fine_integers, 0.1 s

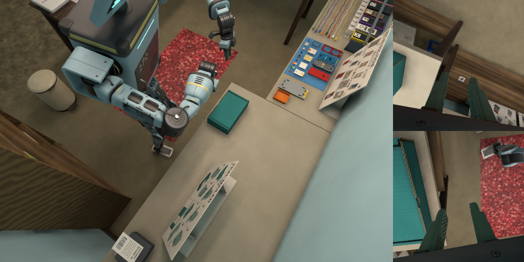R 369 29 127, -3 11 -99, -99 14 4, 35. L 421 286 143, 20 -11 -97, 12 99 -9, 30. Base. Camera 545 -616 1120, -15 38 -92, 95 31 -3
36887,2918,12726,-20240,23319,1584,3479,42078,28562,14252,1618,29285,-1490,2979,0,0,0

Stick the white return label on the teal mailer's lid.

36582,2553,10943,-17412,23151,4918,3479,44215,25200,14360,5659,29065,-1226,2977,28,1,-2
